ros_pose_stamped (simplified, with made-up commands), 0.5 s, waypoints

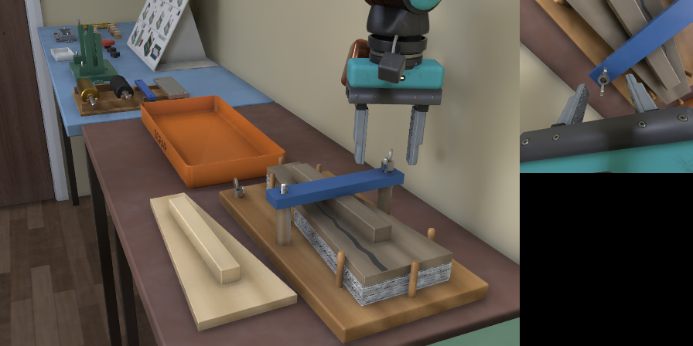R 750 214 111, -1 0 -100, -94 33 1, 56. Camera 389 -408 389, 27 88 -40, 96 -29 0
pose: {position: {x: 0.7504, y: 0.2135, z: 0.1109}, orientation: {x: 0.579, y: -0.815, z: 0.000, w: 0.004}}
gripper: {position: 0.0564}

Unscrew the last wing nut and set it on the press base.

pose: {position: {x: 0.7485, y: 0.2042, z: 0.1099}, orientation: {x: 0.579, y: -0.815, z: 0.000, w: 0.004}}
gripper: {position: 0.0164}
